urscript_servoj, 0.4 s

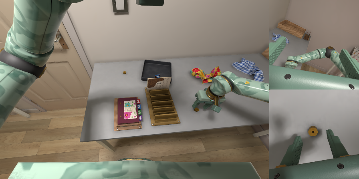R joints 69 67 -92 103 -129 79 -157, 407 -366 50, 0 1 -100, 8 100 1, 50. L joints 82 15 -46 123 -128 59 23, 354 -117 575, 15 -99 -7, -96 -16 23, 110. Torso joints 368. Base. Head 0 54. Camera 129 0 595, 59 0 -81, 0 -100 0
servoj([1.1992, 1.1625, -1.6039, 1.7983, -2.2508, 1.3703, -2.7479]) # right
rq_move(139) # right
servoj([1.4396, 0.2596, -0.8062, 2.1432, -2.2408, 1.0320, 0.4055]) # left
rq_move(0) # left
set_torso([0.368])
set_base([0.000, 0.000, 0.0000])
set_head([-0.0017, 0.9419])

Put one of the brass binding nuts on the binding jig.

servoj([1.1545, 1.1343, -1.6100, 1.7487, -2.2540, 1.3125, -2.7351]) # right
servoj([1.4398, 0.2595, -0.8061, 2.1440, -2.2415, 1.0324, 0.4063]) # left
set_base([0.000, 0.000, -0.0005])
